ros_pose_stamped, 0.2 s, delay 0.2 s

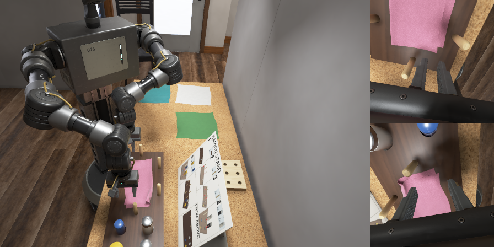R 621 -220 119, 0 0 -100, -61 -80 0, 56. L 421 -81 115, 1 0 -100, -61 -80 0, 19. Base. Camera 1126 -419 934, -54 53 -65, 66 75 6
right_pose: {position: {x: 0.6206, y: -0.2203, z: 0.1186}, orientation: {x: -0.947, y: 0.320, z: 0.000, w: 0.001}}
right_gripper: {position: 0.0565}
left_pose: {position: {x: 0.4210, y: -0.0813, z: 0.1152}, orientation: {x: -0.947, y: 0.320, z: -0.003, w: 0.001}}
left_gripper: {position: 0.0190}
base: {forward: 0.0000, left: 0.0000, turn_left: 0.000}

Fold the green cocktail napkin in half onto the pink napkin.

right_pose: {position: {x: 0.6075, y: -0.1878, z: 0.1570}, orientation: {x: -0.948, y: 0.319, z: 0.001, w: 0.001}}
right_gripper: {position: 0.0677}
left_pose: {position: {x: 0.4367, y: -0.0607, z: 0.1565}, orientation: {x: -0.947, y: 0.320, z: 0.001, w: -0.001}}
left_gripper: {position: 0.0684}
